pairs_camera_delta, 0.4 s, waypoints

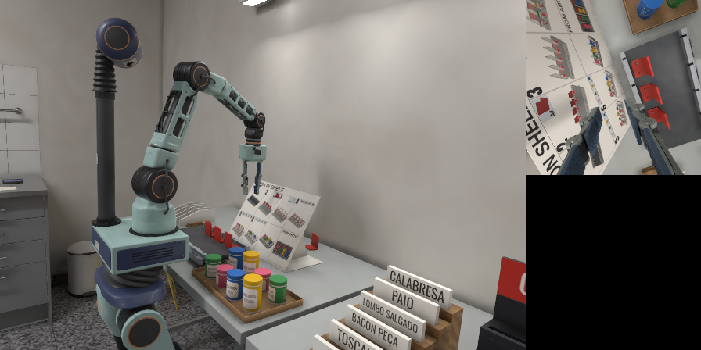R -48 58 1453, -5 99 15, -86 3 -51, 40. Base. Camera 1382, 5 -99 -14

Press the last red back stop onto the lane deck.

position x=+127 y=-67 z=+13 rotation rx=-0.4 ry=+7.0 rz=+0.9
